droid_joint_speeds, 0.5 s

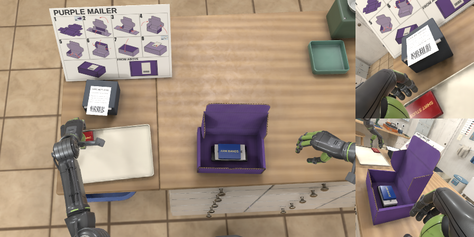R joints 42 63 -28 121 92 -63 6, 424 -173 1073, -2 35 -94, 72 65 23, 32, tips 15 24 124, 21 70 125, 4 70 125, -13 71 122, -27 73 110. L joints 61 63 -55 55 81 -52 -9, 578 572 948, 3 -1 -100, -100 -10 -3, 58, tips 15 -10 125, 21 -83 125, 4 -84 125, -13 -84 122, -27 -86 109. Torso joints 452. Base. Camera 97 266 2286, 37 -3 -93, -7 -100 0

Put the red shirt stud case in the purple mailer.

[0.00, 0.00, 0.00, 0.00, 0.00, 0.00, 0.00, 0.67, 0.000, 0.000, 0.000, 0.000, 0.000, 0.000, 0.000, 0.000, 0.000, 0.000, 0.000, 0.000, 0.000, 0.000, 0.000, -0.07, -0.04, 0.01, -0.04, 0.01, 0.07, -0.03, 0.39, 0.000, 0.000, 0.000, 0.000, 0.000, 0.000, 0.000, 0.000, 0.000, 0.000, 0.000, 0.000, 0.000, 0.000, 0.000, 0.000, 0.000, 0.000, 0.000]
